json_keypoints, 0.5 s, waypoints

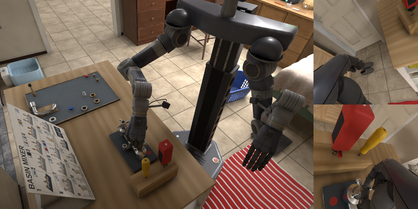R 556 -30 954, 0 0 -100, 86 51 -1, 0, tips 18 36 106, 19 54 108, 6 43 69, -9 41 61, -21 40 55. L 346 351 1016, 0 0 -100, -100 0 0, 96, tips 15 12 123, 21 -106 124, 4 -106 125, -13 -107 122, -28 -104 102. Base. Camera 937 320 1693, -58 -43 -70, -62 78 4
{"right": {"points": [557.0, -29.5, 1073.9, 547.8, -35.0, 954.0, 565.0, -24.7, 953.9], "thumb": [18.0, 36.0, 106.0], "index": [19.1, 54.3, 108.1], "middle": [6.4, 43.3, 68.6], "ring": [-9.5, 41.1, 60.9], "little": [-21.5, 40.4, 54.6]}, "left": {"points": [346.0, 351.2, 1136.1, 288.4, 351.0, 1015.9, 404.4, 351.1, 1016.3], "thumb": [15.0, 12.0, 123.1], "index": [21.1, -105.7, 124.2], "middle": [4.0, -106.2, 125.3], "ring": [-12.6, -106.9, 121.5], "little": [-28.2, -104.4, 102.2]}, "base": [0.0, 0.0, 0.000]}

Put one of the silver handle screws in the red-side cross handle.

{"right": {"points": [556.7, -29.6, 1086.1, 547.3, -34.9, 966.1, 564.8, -24.7, 966.0], "thumb": [18.5, 38.8, 104.8], "index": [18.8, 52.8, 107.6], "middle": [6.3, 43.4, 69.3], "ring": [-9.5, 41.2, 60.9], "little": [-21.3, 40.4, 54.5]}, "left": {"points": [346.8, 351.3, 1136.1, 288.5, 351.5, 1016.2, 404.5, 351.4, 1016.0]}, "base": [0.1, 0.0, 0.000]}
